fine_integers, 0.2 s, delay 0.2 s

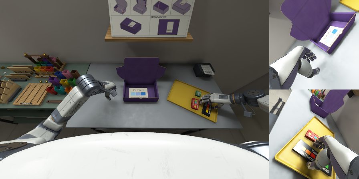R 373 -523 819, 1 3 -100, 47 88 3, 64, tips 15 6 124, 21 86 125, 4 86 125, -13 86 122, -28 88 109. L 398 148 922, -13 5 -99, -93 34 14, 34, tips 15 -22 124, 21 -71 125, 4 -71 125, -13 -71 121, -28 -73 110. Base. Head 0 57. Camera 120 1 1428, 54 0 -84, 0 -100 0
37289,-52286,81895,7557,30445,436,6431,1539,630,12425,2062,8562,12518,404,8562,12489,-1255,8604,12179,-2750,8787,10932,39813,14753,92186,17540,-25066,-1790,3353,1529,-2240,12432,2077,-7099,12524,447,-7088,12544,-1275,-7093,12129,-2770,-7287,10951,0,0,0,-13,10000

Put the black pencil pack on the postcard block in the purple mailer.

36461,-53594,81914,7902,30333,240,6196,1520,850,12438,2065,8546,12518,402,8623,12487,-1257,8623,12178,-2759,8782,10934,39790,14717,92152,17537,-25067,-1802,3359,1537,-2247,12434,2059,-7076,12544,450,-7072,12539,-1268,-7014,12146,-2765,-7259,10950,-1,-8,-2,-20,9998
